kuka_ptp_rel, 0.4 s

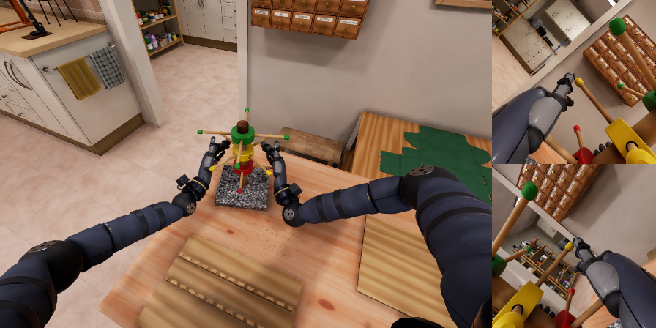R joints 64 37 -118 89 -57 -72 -136, 619 -131 139, 67 74 8, 72 -67 15, 0, tips 56 103 76, 21 105 125, 4 107 125, -13 107 122, -32 102 104. L joints 50 19 -87 65 -103 -35 -111, 642 -55 139, 21 -97 8, -96 -22 -16, 0, tips 56 -104 75, 21 -106 124, 4 -106 126, -12 -107 122, -32 -102 104. Torso joints 672. Base. Head -10 47. Camera 129 -13 643, 67 -12 -73, -17 -99 0

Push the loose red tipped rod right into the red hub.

R: PTP_REL {A1 0.13, A2 4.84, A3 -0.88, A4 1.71, A5 -3.01, A6 0.72, A7 2.75}
L: PTP_REL {A1 0.37, A2 0.94, A3 -0.50, A4 -0.08, A5 -0.78, A6 -0.40, A7 1.63}
